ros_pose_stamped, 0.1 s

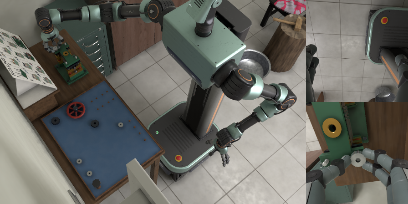R 478 -613 979, 0 1 -100, 99 -13 0, 16, tips 0 -17 145, 12 17 146, -12 15 146. L 92 309 714, 0 0 -100, 0 -100 0, 126, tips 0 75 145, 12 -74 147, -12 -74 147. Base. Camera 757 542 2446, -30 -35 -89, -79 61 2
right_pose: {position: {x: 0.4776, y: -0.6126, z: 0.9786}, orientation: {x: -0.753, y: -0.658, z: 0.000, w: 0.003}}
right_gripper: {position: 0.0163}
right_thumb: {thumb_x: 0.0000, thumb_y: -0.0174, thumb_z: 0.1448}
right_index: {index_x: 0.0115, index_y: 0.0170, index_z: 0.1460}
right_middle: {middle_x: -0.0115, middle_y: 0.0150, middle_z: 0.1460}
left_pose: {position: {x: 0.0923, y: 0.3093, z: 0.7143}, orientation: {x: -1.000, y: 0.000, z: 0.001, w: 0.001}}
left_gripper: {position: 0.1261}
left_thumb: {thumb_x: 0.0000, thumb_y: 0.0751, thumb_z: 0.1454}
left_index: {index_x: 0.0115, index_y: -0.0741, index_z: 0.1465}
left_middle: {middle_x: -0.0115, middle_y: -0.0741, middle_z: 0.1465}
base: {forward: 0.0000, left: 0.0000, turn_left: 0.000}

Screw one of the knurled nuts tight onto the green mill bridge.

right_pose: {position: {x: 0.4785, y: -0.6106, z: 0.9791}, orientation: {x: -0.893, y: -0.450, z: -0.001, w: 0.004}}
right_gripper: {position: 0.0015}
right_thumb: {thumb_x: 0.0000, thumb_y: -0.0090, thumb_z: 0.1418}
right_index: {index_x: 0.0115, index_y: 0.0118, index_z: 0.1445}
right_middle: {middle_x: -0.0115, middle_y: 0.0099, middle_z: 0.1440}
left_pose: {position: {x: 0.0924, y: 0.3097, z: 0.7141}, orientation: {x: -1.000, y: 0.000, z: 0.001, w: 0.000}}
base: {forward: 0.0000, left: 0.0001, turn_left: 0.000}
